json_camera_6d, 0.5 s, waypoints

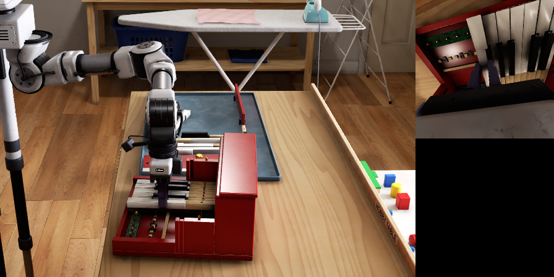R -106 146 1575, -1 92 40, 5 -40 92, 15. Base. Camera 843, 1 -91 -40
{"arm": {"position": [-0.106, 0.146, 1.575], "rotation": [-0.999, -0.029, 0.043, 0.050, -0.399, 0.916], "gripper": 0.015}, "base": [0.000, 0.000, 0.000]}

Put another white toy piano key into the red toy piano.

{"arm": {"position": [-0.106, 0.158, 1.580], "rotation": [-0.999, -0.032, 0.042, 0.051, -0.406, 0.913], "gripper": 0.009}, "base": [0.000, 0.000, 0.000]}
